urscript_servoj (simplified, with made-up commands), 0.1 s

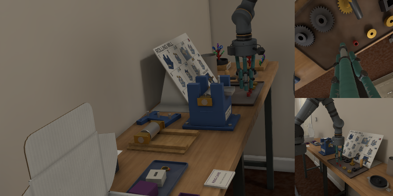R joints 88 -77 29 124 -8 31 -26, 368 -212 51, 0 0 -100, 13 -99 0, 30. Torso joints 744. Base. Camera 82 1393 511, 41 -87 -28, -91 -39 -12
servoj([1.5272, -1.3463, 0.4975, 2.1699, -0.1411, 0.5487, -0.4522])
rq_move(195)
set_torso([0.744])
set_base([0.000, 0.000, 0.0000])

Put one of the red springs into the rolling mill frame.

servoj([1.5312, -1.3510, 0.5283, 2.1738, -0.1306, 0.5080, -0.4404])
